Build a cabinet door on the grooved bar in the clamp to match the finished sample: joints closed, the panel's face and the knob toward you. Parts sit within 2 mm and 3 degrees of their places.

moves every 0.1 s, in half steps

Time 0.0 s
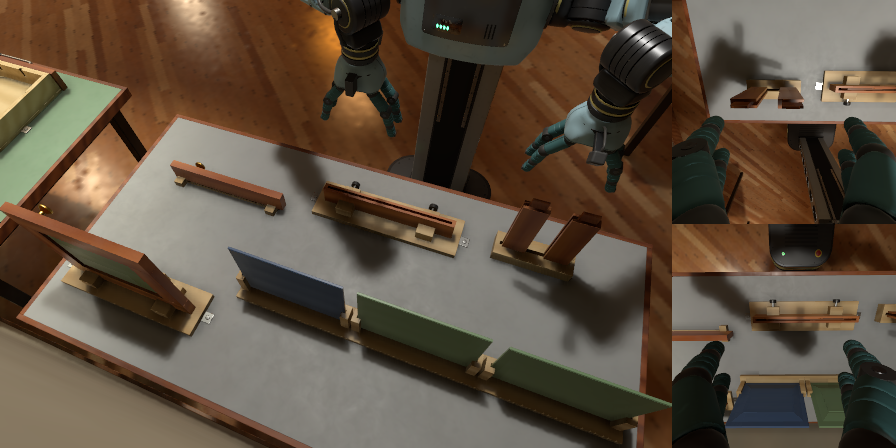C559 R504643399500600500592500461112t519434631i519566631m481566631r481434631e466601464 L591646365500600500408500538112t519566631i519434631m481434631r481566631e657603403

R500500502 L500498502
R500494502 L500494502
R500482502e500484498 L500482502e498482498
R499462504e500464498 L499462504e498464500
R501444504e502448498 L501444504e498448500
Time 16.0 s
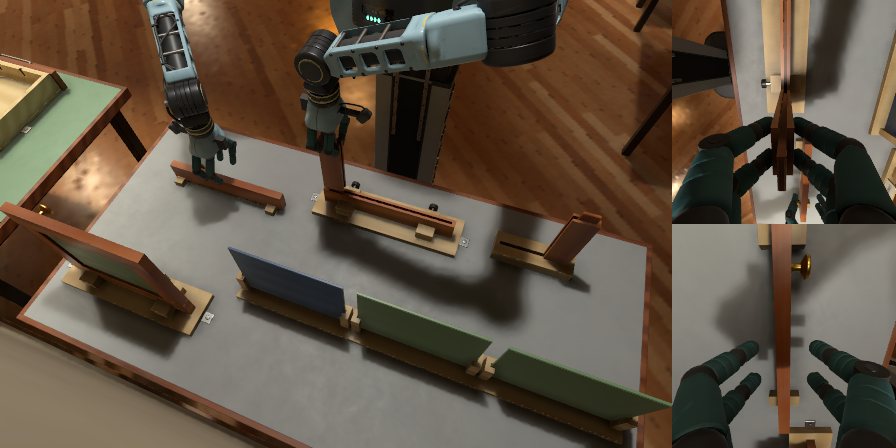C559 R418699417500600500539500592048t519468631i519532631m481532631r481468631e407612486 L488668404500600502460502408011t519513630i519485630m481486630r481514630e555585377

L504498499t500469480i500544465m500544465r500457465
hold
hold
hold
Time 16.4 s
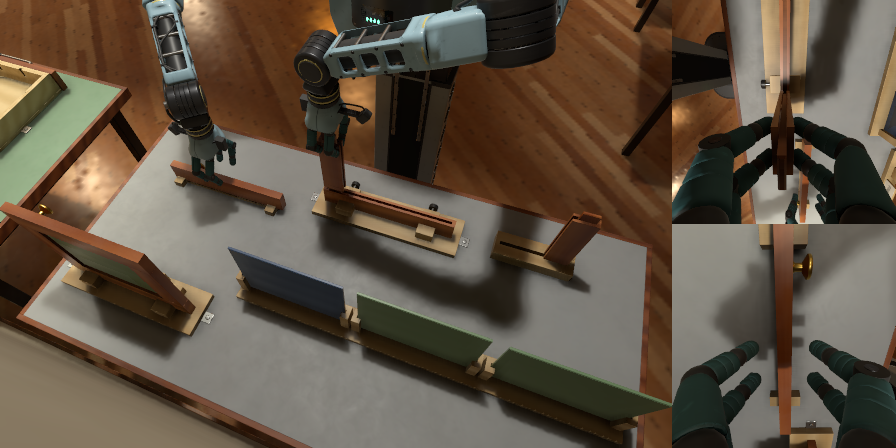C559 R418699417500600500539500592048t519468631i519532631m481532631r481468631e407612486 L488668404500600502460502408011t519513630i519485631m481486630r481513630e555585377

hold
hold
L502498502
L500500502
L499502504
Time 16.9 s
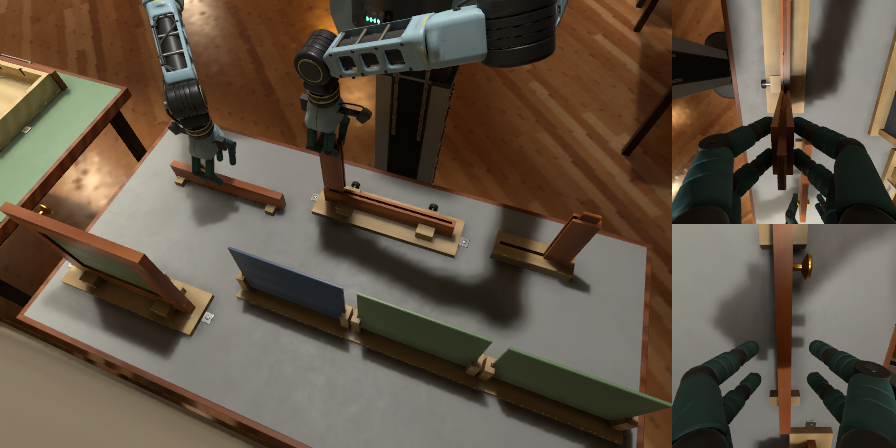C559 R418699417500600500539500592048t519468631i519532631m481532631r481468631e407612486 L488668404500600502460502408011t519513630i519485631m481486630r481513630e555585377

L500506502
L502512502
L504498501
L504498501
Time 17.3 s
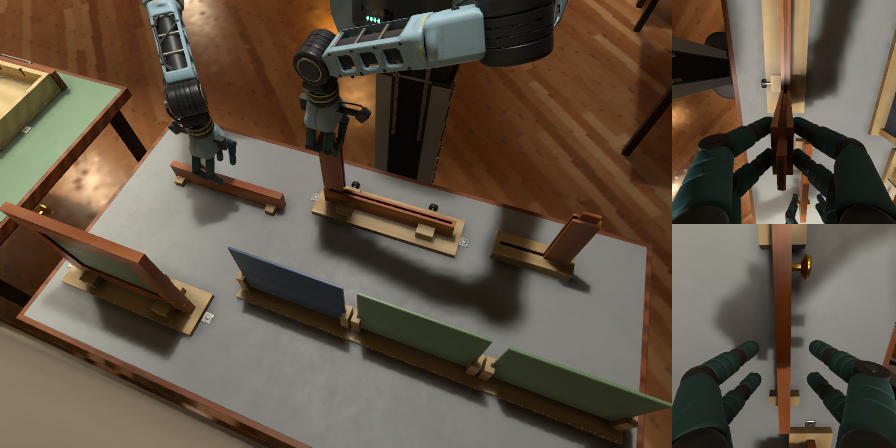C559 R418699417500600500539500592048t519468631i519532631m481532631r481468631e407612486 L488668404500600502460502408011t519513630i519485631m481486630r481513630e554585377

hold
hold
hold
hold
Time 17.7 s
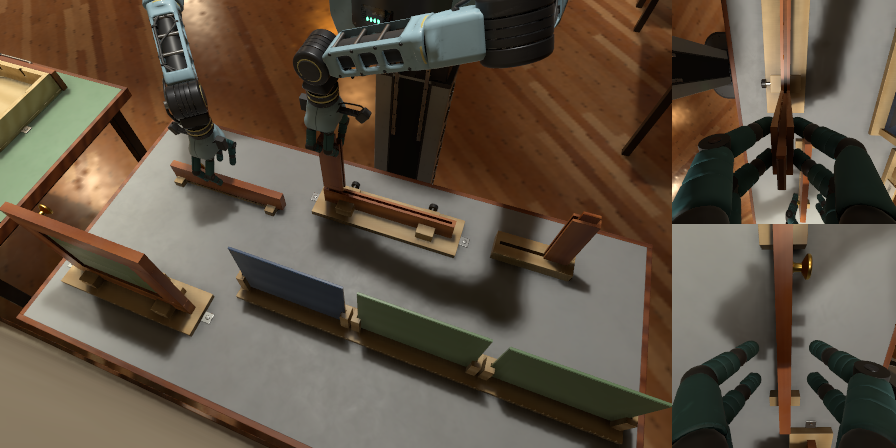C559 R418699417500600500539500592048t519468631i519532631m481532631r481468631e407612486 L488668404500600502460502408011t519513630i519485631m481486630r481513630e554585377

L502496502
L502492500
L500492502
L498494502
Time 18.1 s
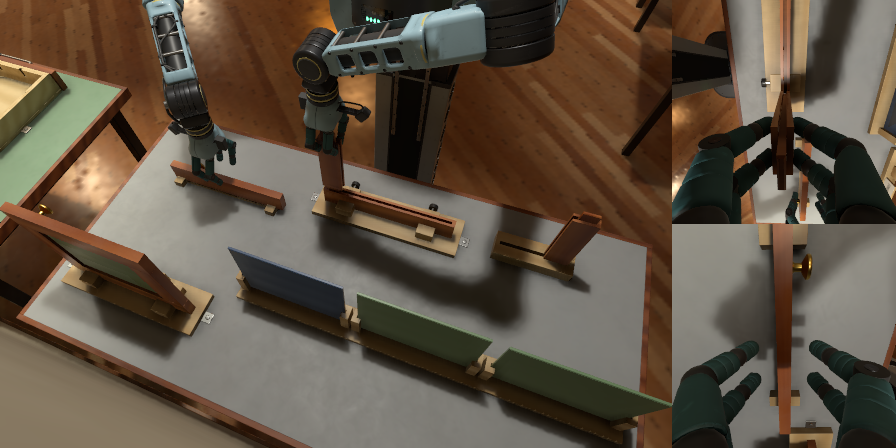C559 R418699417500600500539500592048t519468631i519532631m481532631r481468631e407612486 L487667404500600502460502408011t519513630i519485631m481486630r481513630e555585377

hold
hold
L502498502
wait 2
L502500502502500502500
L502506502
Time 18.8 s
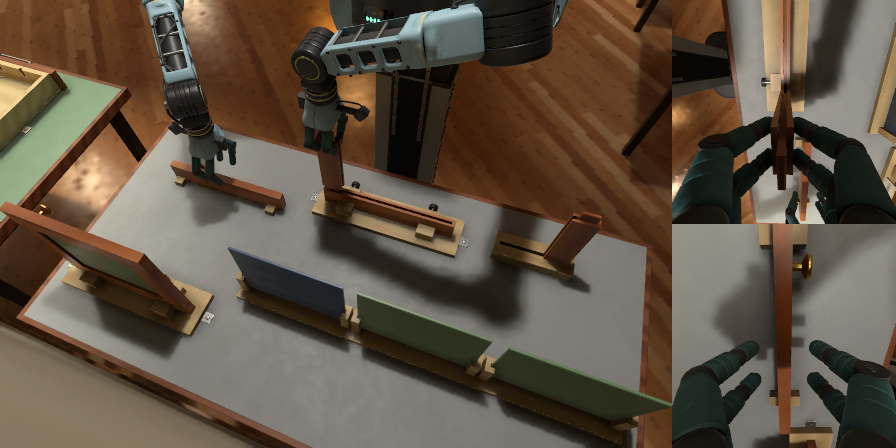C559 R418699417500600500539500592048t519468631i519532631m481532631r481468631e407612486 L487667404500600502460502408011t519513630i519485631m481486630r481513630e554585378

L502510500
L504514501
L504514501
L504514501
